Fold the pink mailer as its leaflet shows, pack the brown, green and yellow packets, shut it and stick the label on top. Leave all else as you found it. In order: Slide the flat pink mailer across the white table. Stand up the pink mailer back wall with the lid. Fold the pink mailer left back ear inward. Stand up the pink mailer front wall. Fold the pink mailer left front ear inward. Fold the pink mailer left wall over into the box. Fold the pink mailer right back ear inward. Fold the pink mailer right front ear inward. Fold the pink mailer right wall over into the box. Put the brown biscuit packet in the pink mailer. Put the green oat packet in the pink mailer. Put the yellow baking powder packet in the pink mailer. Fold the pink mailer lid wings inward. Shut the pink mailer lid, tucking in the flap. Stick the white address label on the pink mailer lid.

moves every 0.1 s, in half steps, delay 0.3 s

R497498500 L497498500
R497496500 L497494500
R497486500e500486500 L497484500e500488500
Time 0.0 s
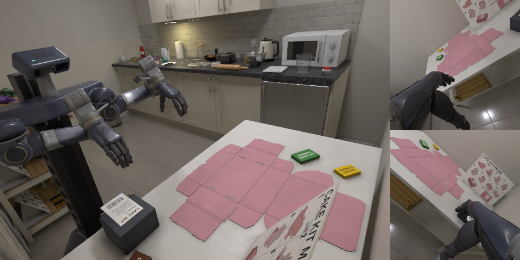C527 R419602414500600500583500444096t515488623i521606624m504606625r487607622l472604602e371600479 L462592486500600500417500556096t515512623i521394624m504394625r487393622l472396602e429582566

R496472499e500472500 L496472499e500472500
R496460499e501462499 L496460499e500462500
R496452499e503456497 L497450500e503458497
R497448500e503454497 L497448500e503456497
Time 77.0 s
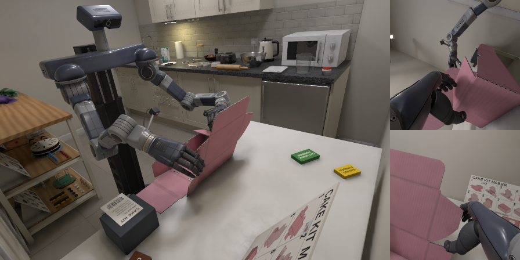C527 R484600392552584515570468435063t515508624i521586626m504586625r488586622l473588609e391608445 L513611459513563424555560559064t515493624i521414626m504414625r488413622l472411609e478611571

R469488529
R469488529 Li500501500
R469486529
R476490522 Li500501500
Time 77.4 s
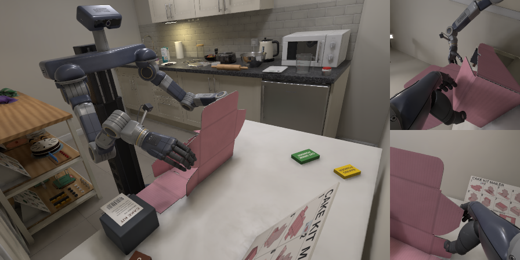C527 R478598397552584515570469435063t515508624i521586626m504586625r488586622l473588609e388611447 L513611459514563424555559559064t515493624i521416625m504414625r488413622l472411609e478611571

R487496510 Li500501500
Li500500501
hold
R499498501
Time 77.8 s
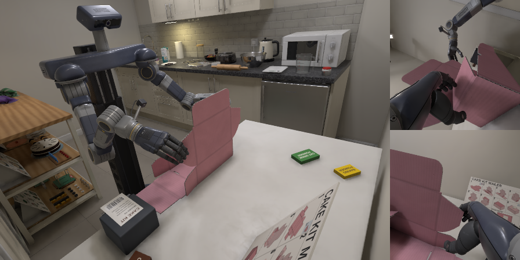C527 R473596402552584515570469435063t515508624i521585626m504586625r488586622l473588609e385614449 L513611459514563424555559559064t515493624i521415625m504414625r488413622l472411609e478611571

R499498501 Li501500500
hold
R497498500 Li501499499
hold
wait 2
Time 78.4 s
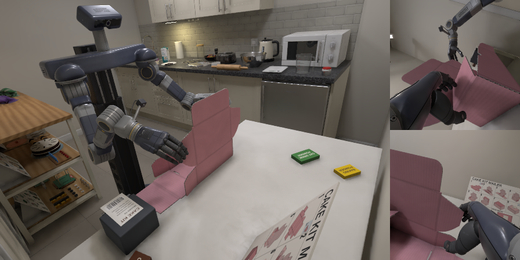C527 R473596403552584516570469435063t515508624i521585626m504586625r488586622l473588609e385614449 L513611459514563424555559559064t515493624i521415626m504414625r488413622l472411609e478611571

L490512490511500491500t500494500i500506500m500505500r500504500l500503500
L484524485520500483500
L487522487521500478500t500494500i500506500m500505500r500505500l500503500
L493518493524500478500t500496500m500501500r500504500l500504500
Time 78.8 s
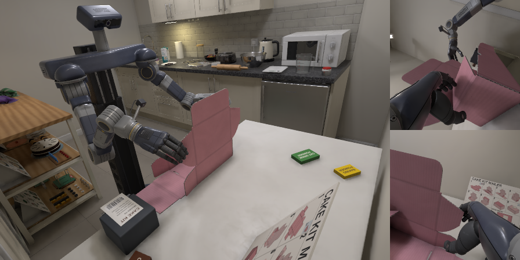C527 R473596402552584516570469436063t515508624i521585626m504586625r488586622l473588609e385614449 L513611459514563424555559559065t515493624i521413625m504414625r488413622l472411609e478611571

L496514496524500478500t500493500i500504501m500501500r500506500l500507500
L497514500521500478500t500493499i500504500m500502499r500506500l500507500
R500498494 L499514501519500480500t500494500i500504500r500505500l500505500
R501498490 L500514503520500483500t501495500i500505500m500503500r500504500l500504500e523472497
